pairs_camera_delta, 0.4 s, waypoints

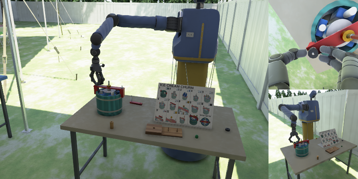R -306 -45 1828, -3 93 37, 66 30 -69, 35, tips 0 -30 158, 15 28 160, -15 28 160. Base. Camera 822, 1 -94 -35

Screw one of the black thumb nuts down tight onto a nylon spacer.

position x=+0 y=+0 z=+0 rotation rx=+1.2 ry=-41.3 rz=-16.4 grip=+1 thumb thumb_x=+0 thumb_y=+0 thumb_z=+0 index index_x=+0 index_y=-1 index_z=+0 middle middle_x=+0 middle_y=+1 middle_z=+0
